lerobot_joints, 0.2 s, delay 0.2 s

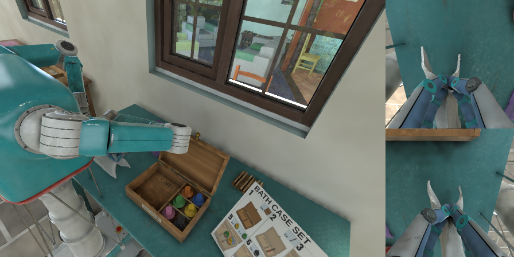R joints 62 37 -87 133 59 -86 -26, 237 -116 139, 0 1 -100, -71 70 1, 3, tips 0 -4 124, 5 0 127, 0 12 122, -14 0 123. L joints 82 34 -105 131 -116 67 165, 241 113 136, 0 0 -100, 69 72 0, 5, tips 0 5 123, 5 0 124, 0 -13 122, -12 0 122. Torso joints 571. Base. Camera -80 -699 811, 67 42 -61, 59 -80 10
{"right_j1.pos": 61.7, "right_j2.pos": 37.0, "right_j3.pos": -87.0, "right_j4.pos": 132.8, "right_j5.pos": 59.5, "right_j6.pos": -86.1, "right_j7.pos": -26.1, "right_grip.pos": 2, "right_thumb_x.pos": 0.0, "right_thumb_y.pos": -4.3, "right_thumb_z.pos": 124.1, "right_index_x.pos": 4.5, "right_index_y.pos": 0.0, "right_index_z.pos": 127.2, "right_middle_x.pos": 0.0, "right_middle_y.pos": 11.7, "right_middle_z.pos": 122.4, "right_ring_x.pos": -13.7, "right_ring_y.pos": 0.0, "right_ring_z.pos": 122.6, "left_j1.pos": 81.6, "left_j2.pos": 34.0, "left_j3.pos": -105.0, "left_j4.pos": 131.1, "left_j5.pos": -116.1, "left_j6.pos": 67.4, "left_j7.pos": 165.1, "left_grip.pos": 4, "left_thumb_x.pos": 0.0, "left_thumb_y.pos": 5.0, "left_thumb_z.pos": 122.6, "left_index_x.pos": 5.0, "left_index_y.pos": 0.0, "left_index_z.pos": 124.1, "left_middle_x.pos": 0.0, "left_middle_y.pos": -13.1, "left_middle_z.pos": 121.6, "left_ring_x.pos": -12.5, "left_ring_y.pos": 0.0, "left_ring_z.pos": 122.4, "t1.pos": 570.8, "forward.pos": 0.0, "left.pos": 0.0, "turn_left.pos": 0.0}

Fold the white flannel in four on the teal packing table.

{"right_j1.pos": 61.1, "right_j2.pos": 36.2, "right_j3.pos": -87.7, "right_j4.pos": 127.3, "right_j5.pos": 58.8, "right_j6.pos": -83.4, "right_j7.pos": -30.0, "right_grip.pos": 0, "right_thumb_x.pos": 0.0, "right_thumb_y.pos": 20.6, "right_thumb_z.pos": 105.5, "right_index_x.pos": -35.1, "right_index_y.pos": 0.0, "right_index_z.pos": 95.5, "right_middle_x.pos": 0.0, "right_middle_y.pos": -18.1, "right_middle_z.pos": 100.1, "right_ring_x.pos": 16.8, "right_ring_y.pos": 0.0, "right_ring_z.pos": 100.3, "left_j1.pos": 80.6, "left_j2.pos": 34.9, "left_j3.pos": -106.9, "left_j4.pos": 126.9, "left_j5.pos": -116.6, "left_j6.pos": 64.4, "left_j7.pos": 160.7, "left_grip.pos": 0, "left_thumb_x.pos": 0.0, "left_thumb_y.pos": -17.1, "left_thumb_z.pos": 106.6, "left_index_x.pos": -25.9, "left_index_y.pos": 0.0, "left_index_z.pos": 95.7, "left_middle_x.pos": 0.0, "left_middle_y.pos": 15.4, "left_middle_z.pos": 101.2, "left_ring_x.pos": 17.7, "left_ring_y.pos": 0.0, "left_ring_z.pos": 100.2, "t1.pos": 571.4, "forward.pos": 0.0, "left.pos": 0.0, "turn_left.pos": 0.0}
